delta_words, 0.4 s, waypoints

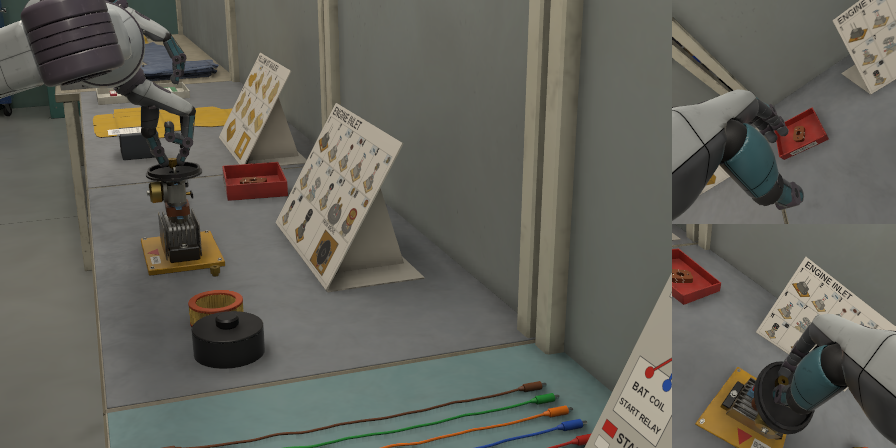R -343 426 1741, -1 100 2, 94 0 34, 4, tips 22 41 153, 24 74 155, 9 56 78. L -447 323 2130, -1 100 0, -97 -1 -26, 80, tips 21 -8 153, 34 -108 155, 9 -108 154. Base. Camera 628, -1 31 95, 100 3 0

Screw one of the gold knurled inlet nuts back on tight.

R left 1 away 2 tipnear 1 cw 51 close 4t502512497i502487496m500500500 L right 0 tipaway 0 close 1t500500500i501500500m500500500 B500500500
